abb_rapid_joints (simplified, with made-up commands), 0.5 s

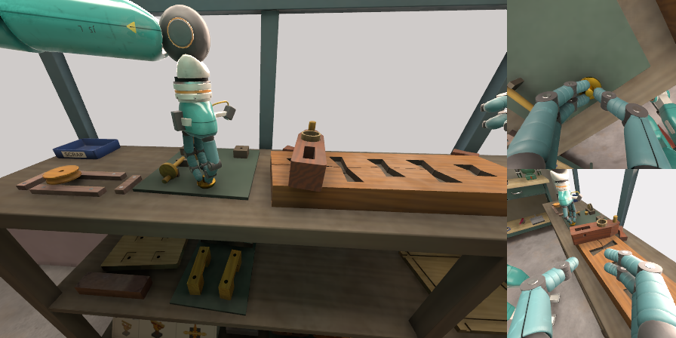R joints 52 23 5 84 86 -98 34, 526 -86 179, -1 90 -44, 100 1 0, 37, tips 0 -28 145, 12 26 146, -12 26 146. L joints 54 76 -48 115 -101 85 -56, 406 313 36, 0 0 -100, -27 -96 0, 4, tips 0 11 145, 12 -10 146, -12 -10 146. Torso joints 467. Base. Head 33 28. Camera 184 50 224, 74 48 -47, 54 -84 0
T_ROB_R: MoveAbsJ [52.1,22.9,5.0,84.4,86.0,-98.2,33.9], v10, fine, tool0;
T_ROB_R: g_MoveTo 37.4;
T_ROB_R: Set_thumb [0.0,-28.1,145.5];
T_ROB_R: Set_index [11.5,26.4,146.4];
T_ROB_R: Set_middle [-11.5,26.4,146.3];
T_ROB_L: MoveAbsJ [53.6,76.0,-48.0,115.1,-100.6,84.8,-55.8], v10, fine, tool0;
T_ROB_L: g_MoveTo 3.8;
T_ROB_L: Set_thumb [0.0,10.8,145.2];
T_ROB_L: Set_index [11.5,-10.4,146.5];
T_ROB_L: Set_middle [-11.5,-9.9,146.5];
Set_torso [467.1];
Set_base [0.0,0.0,0.0];
Set_head [33.0,28.0];

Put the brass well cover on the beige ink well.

T_ROB_R: g_MoveTo 37.3;
T_ROB_R: Set_thumb [0.0,-27.7,145.8];
T_ROB_R: Set_index [11.5,26.0,146.1];
T_ROB_R: Set_middle [-11.5,26.0,146.0];
T_ROB_L: MoveAbsJ [57.5,78.8,-44.9,116.8,-94.8,89.3,-55.3], v100, fine, tool0;
T_ROB_L: g_MoveTo 0.0;
T_ROB_L: Set_thumb [0.0,7.9,144.1];
T_ROB_L: Set_index [11.5,-8.1,145.5];
T_ROB_L: Set_middle [-11.5,-8.3,145.4];
Set_base [0.1,-0.1,0.0];
Set_head [32.9,28.0];
